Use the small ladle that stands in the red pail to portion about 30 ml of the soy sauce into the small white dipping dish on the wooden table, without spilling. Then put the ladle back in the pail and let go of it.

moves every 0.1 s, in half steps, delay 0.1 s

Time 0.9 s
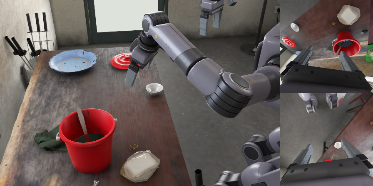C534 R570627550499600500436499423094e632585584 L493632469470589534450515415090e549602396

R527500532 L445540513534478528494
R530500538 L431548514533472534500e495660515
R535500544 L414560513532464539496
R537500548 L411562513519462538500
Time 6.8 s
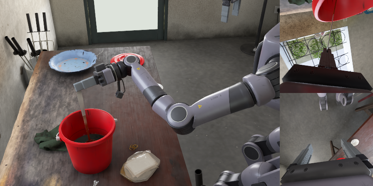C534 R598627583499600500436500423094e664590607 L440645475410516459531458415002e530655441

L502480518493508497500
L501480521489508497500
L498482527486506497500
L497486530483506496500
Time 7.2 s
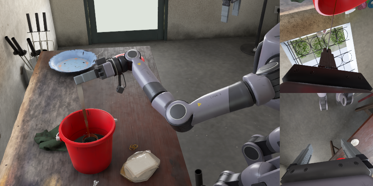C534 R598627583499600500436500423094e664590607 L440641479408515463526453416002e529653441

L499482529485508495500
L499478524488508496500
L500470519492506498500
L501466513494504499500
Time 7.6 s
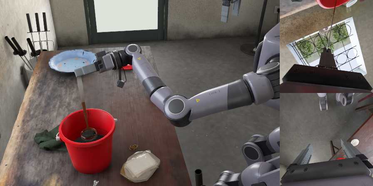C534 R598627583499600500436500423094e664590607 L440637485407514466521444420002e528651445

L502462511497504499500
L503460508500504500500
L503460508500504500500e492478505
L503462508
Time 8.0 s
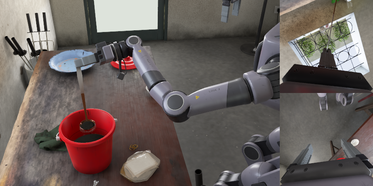C534 R598627583499600500436500423094e664590607 L440629487406514469518443420002e527648447

L501468506500502500500
L500476504
L501488502500502500500
hold
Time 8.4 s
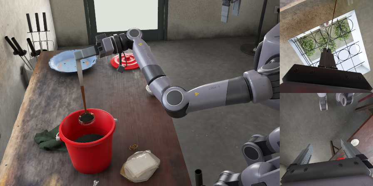C534 R598627583499600500436499423094e664590607 L441622488406514470517443420002e526645448

L500500500
hold
hold
hold
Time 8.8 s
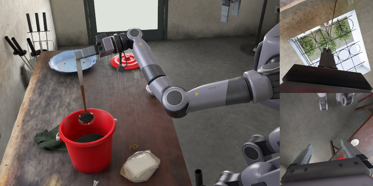C534 R598627583499600500436500423094e664590607 L441622488406514470516443420002e526645448

hold
L501498502
hold
hold
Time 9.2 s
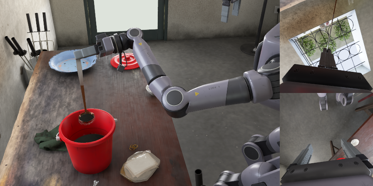C534 R598627583499600500436500423094e664590607 L441622488406514470516443420002e526644448

hold
hold
hold
hold
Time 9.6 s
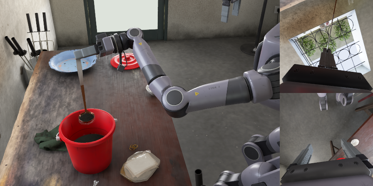C534 R598627583499600500436500423094e664590607 L441622488406514470516443420002e526644448

hold
L503500505
L508500509500502500500
L515500517500506500500
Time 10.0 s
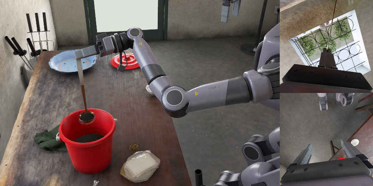C534 R598627583499600500436500423094e664590607 L441622489406514471516443420002e526644448

L517500520500506500500
L519500523498506501500
L521500527498508501500
L524502527499508498500
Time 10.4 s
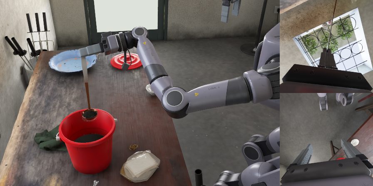C534 R598627584499600500436499423094e664590607 L446622494404514476512443419002e526646449

L529500531499510498500
L538500542500512500500
L550500554500516500500e503506508
L563502567500520500500e502506511
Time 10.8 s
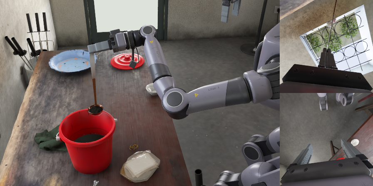C534 R598627583499600500436500423094e664590607 L453622502402514483506443418002e527647450

L571502576500524500500
L576506580500526500500
L575510578500526500500
L576516577500526500500
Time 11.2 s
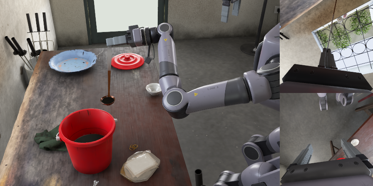C534 R598627583499600500436499423094e664590607 L468624518401514501491443419002e528650453

L575520576500526500500e510516524
L576526573500526500500e510516524
L576530573500526500500e513520525
L577532575500526500500e515522528
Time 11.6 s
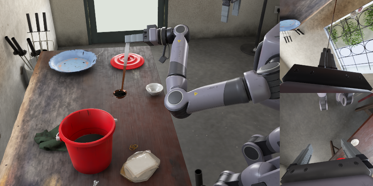C534 R598628583499600500436500423094e664590607 L485629534403515520475443422002e530653459

L576532573500526500500e516522525
L579532571500526500500e517522527
L578534569500528500500e519520526
L579532571500528500500e519520526
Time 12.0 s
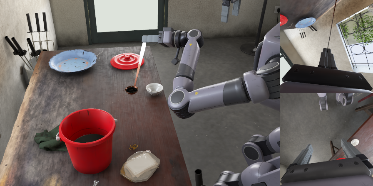C534 R598627584499600500436500423094e664590607 L504637551410514541458443429002e535659466

L579534571500528500500e520520528
L578534569500528500500e520520525
L578534569498530501500e520518525
L580536568498530501500e520516525
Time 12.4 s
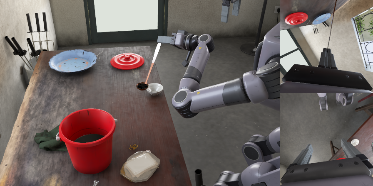C534 R598627584499600500436500423094e664590607 L519643565419514557446443438002e538663471

L579538566500530500500e521514522
L573534561500528500500e520512521
L561532552500524500500e518512517
L546532540500518500500e516512514
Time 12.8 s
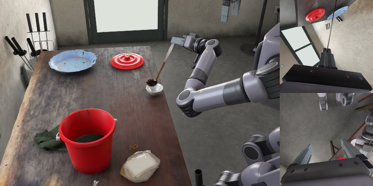C534 R598627583499600500436500423094e664590607 L536651578433514573434443451002e543666476

L535530530500512500500e512510509
L522522520500508500500
L512514511
L505506504
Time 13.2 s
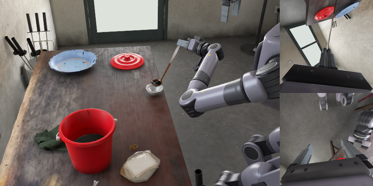C534 R598627583499600500436500423094e664590607 L542657584439514578430443457002e546668478

hold
hold
hold
hold
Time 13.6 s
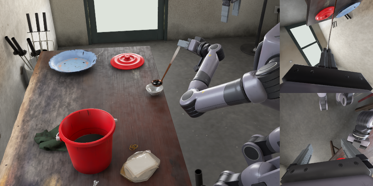C534 R598627583499600500436500423094e664590607 L543657584439514578430443457002e546668479

hold
L497500499
hold
hold
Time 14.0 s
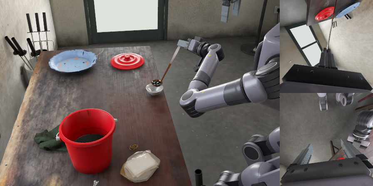C534 R598627583499600500436499423094e664590607 L543657584439514578430443457002e546668479

hold
hold
hold
hold
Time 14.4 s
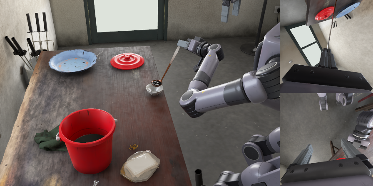C534 R598627583499600500436499423094e664590607 L542657584439514578430443457002e546668479

hold
hold
L498502501
L497504502
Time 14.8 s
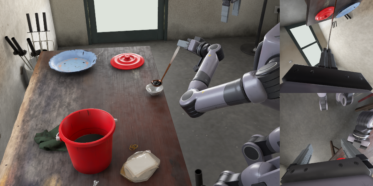C534 R598627583499600500436499423094e664590607 L542657584439514578430443457002e546668479

L492506503502502499500
L489506502502502496500
L485506498505500492500
L484504493506500491500
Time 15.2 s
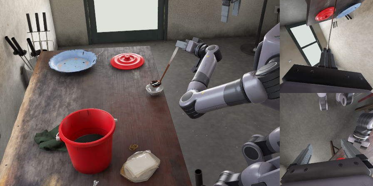C534 R598627583499600500436499423094e664590607 L540659585440515579428446456002e546669477

L480498491507500489500
L478492488508500486500
L476486484509500485500
L472484482511500484500
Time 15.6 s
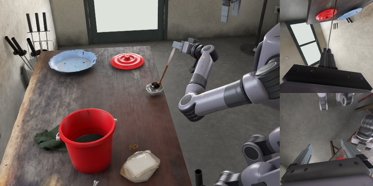C534 R598627583499600500436499423094e664590607 L536658582442516580424455453002e545669474

L471484483511500484500
L471484483511500484500
L471484483511500484500e486494478
L471484480511498484500e486494478
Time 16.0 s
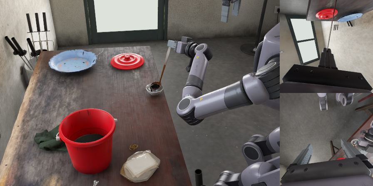C534 R598627583499600500436499423094e664590607 L530654579444517581419469450002e543670469

L470484481513500483500
L468486480512500481500
L467488478512500481500
L466488479512500481500
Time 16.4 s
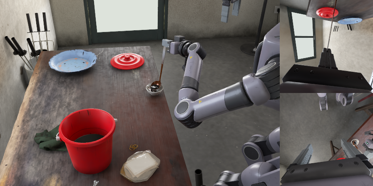C534 R598627583499600500436499423094e664590607 L523651574446517582416485448002e540669464

L462490477513500480500
L458492474514500477500
L453494470516500476500
L450496470516498473500
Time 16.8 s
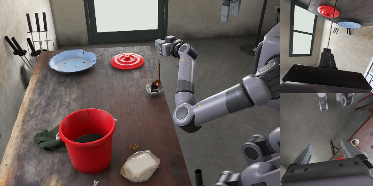C534 R598627583499600500436499423094e664590607 L513649568450517585415508448002e538669456

L449500468516500473500
L447504467518500472500e492494458
L446508466518500472500
L448512466518500472500
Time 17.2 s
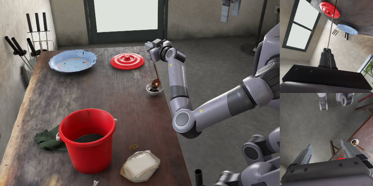C534 R598627583499600500436499423094e664590607 L503649562453517586418529450002e537668450

L452516469518500472500
L455516474516500473500
L462516477514498477500
L470514481510498482500
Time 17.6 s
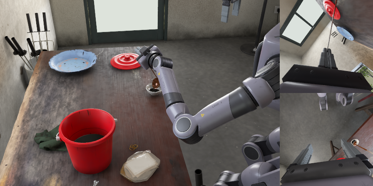C534 R598627583499600500436499423094e664590607 L493652556456515589427551455002e536667442

L484508489505500490500
hold
L500500500
L500500500
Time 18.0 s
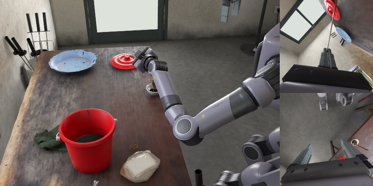C534 R598627583499600500436499423094e664590607 L490654554457515589430557457002e536667440

hold
hold
hold
hold
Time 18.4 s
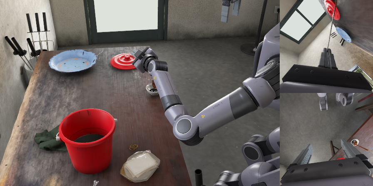C534 R598627583499600500436499423094e664590607 L490654554457515589430557457002e536667440

L519484512495500510500
L540466527486500523500
L562450539479500534500
L573446546474500542500
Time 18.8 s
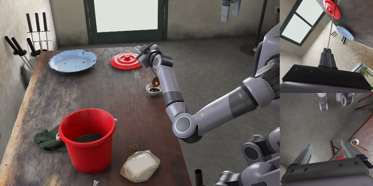C534 R598627583499600500436500423094e664590607 L496649558455516588424545453002e536667443

L571452543474500542500e487478555
L557460528476498536500
L521464492478492525500
L484464456482484513500
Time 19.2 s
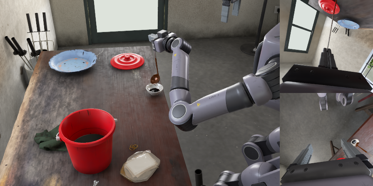C534 R598627584499600500436500423094e664590607 L509639564449518584417512446002e534663454

L459460427481478512500
L447454411480474513500
L437452403478470514500
L433452400476470515500e482450459
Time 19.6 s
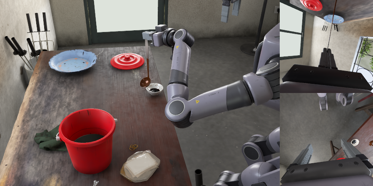C534 R598627584499600500436499423094e664590607 L500630548433523570427496432002e530656449

L432456401476470515500e485450457
L429458401477470516500e490456457
L423460399477468516500e494462459
L419464400476466515500
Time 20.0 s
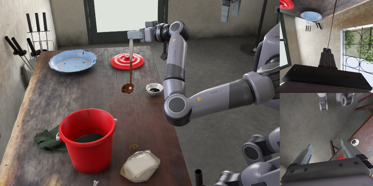C534 R598628584499600500436499423094e664590607 L485621526416525549446475420002e527646440

L413474401480460513500
L408486404483454511500
L405496411486450508500
L407502414488448507500e495488515
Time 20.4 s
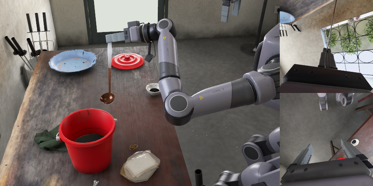C534 R598627583499600500436499423094e664590607 L462616503403521512480458411002e526640435

L410510417491448508500e496490519
L417516420493452507500
L437536429499464506500
L461556444502476503500
